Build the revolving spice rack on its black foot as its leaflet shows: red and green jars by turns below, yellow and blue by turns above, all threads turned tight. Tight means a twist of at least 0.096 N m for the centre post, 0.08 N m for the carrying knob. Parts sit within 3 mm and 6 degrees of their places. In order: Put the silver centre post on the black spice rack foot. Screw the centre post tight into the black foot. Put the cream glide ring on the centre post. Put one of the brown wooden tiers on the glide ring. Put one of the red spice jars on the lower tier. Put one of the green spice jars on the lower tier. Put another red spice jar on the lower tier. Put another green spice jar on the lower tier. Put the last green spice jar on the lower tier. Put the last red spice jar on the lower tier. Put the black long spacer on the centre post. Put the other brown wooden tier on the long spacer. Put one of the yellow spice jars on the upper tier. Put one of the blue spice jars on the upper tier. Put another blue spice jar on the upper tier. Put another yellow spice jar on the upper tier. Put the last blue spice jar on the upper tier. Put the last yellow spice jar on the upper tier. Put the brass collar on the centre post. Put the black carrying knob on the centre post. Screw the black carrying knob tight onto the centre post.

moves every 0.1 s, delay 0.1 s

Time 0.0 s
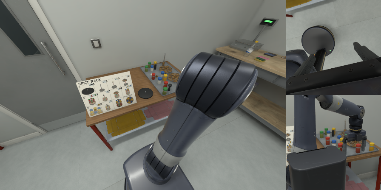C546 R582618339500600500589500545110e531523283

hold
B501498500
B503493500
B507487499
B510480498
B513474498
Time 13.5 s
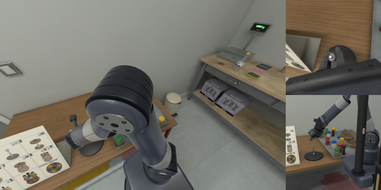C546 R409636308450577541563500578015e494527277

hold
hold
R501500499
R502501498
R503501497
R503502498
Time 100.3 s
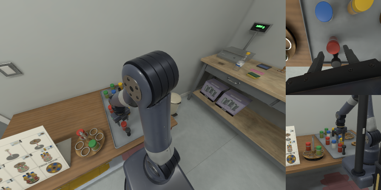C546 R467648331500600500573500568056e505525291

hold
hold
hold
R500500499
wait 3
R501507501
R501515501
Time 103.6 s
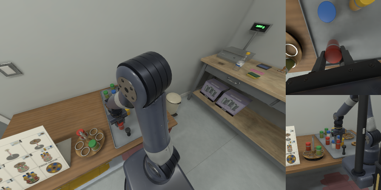C546 R459648327500600501587500549041e501526289

R465491483499529501500
R465493483500529501500
R466495483500529501500
R465496483500530501500
R467498484500528501500
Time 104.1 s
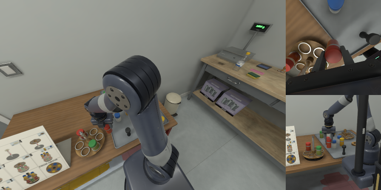C546 R440644318500600500600500497041e494528288

R469500485500526501500
R478505489499520500500
R487509493499512500500
R494507497500506501500
hold
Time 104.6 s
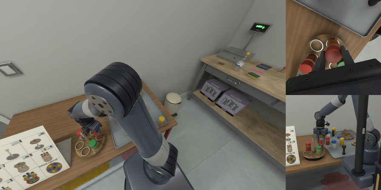C546 R427646312501600500593499462041e486531288

hold
R501499500
hold
R501501500
R501504499
R501505499
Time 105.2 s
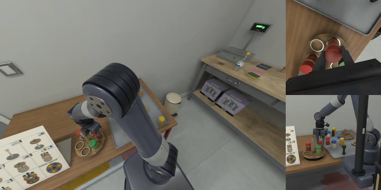C546 R427647312500600500592500461041e485531288

R501505500
R501505500
R501505500
R501504500
R501504500
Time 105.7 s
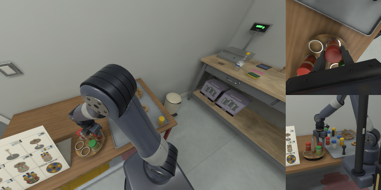C546 R427650311500600500592500461041e483532288

hold
R502501500500500500510
R502499500500500500509
R501499500
hold
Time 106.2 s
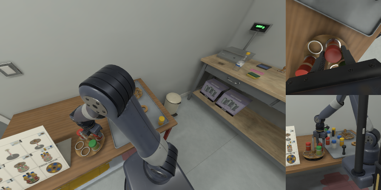C546 R427651311500600500592500461050e483533289

hold
hold
R501487500
R501474503
R501474518502497500500
R500482535504493499500
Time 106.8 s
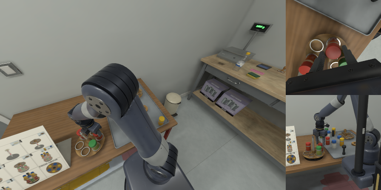C546 R427645313500600501593500462050e487531288

R500490549505490498500
R499496557506488497500
R499500562507487498500
R499502564508487499500
R499502563508487499500
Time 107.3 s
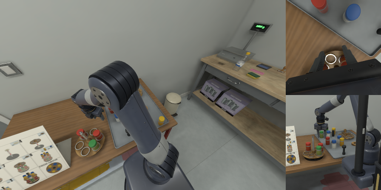C546 R426641341502599511598500482050e483535299

R498502562508487499500
R498502561508488500500
R498502562508488500506
R498502563508487500500
R498502562508487501500
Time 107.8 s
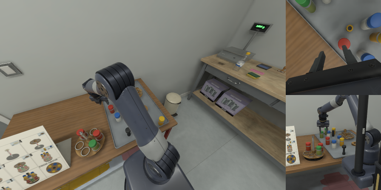C546 R425643375499597524600500505056e479544313

R498502563508487502500
R497502561508487502500
R496502561508487502500
R497502561508487502500
R497502561507487503500
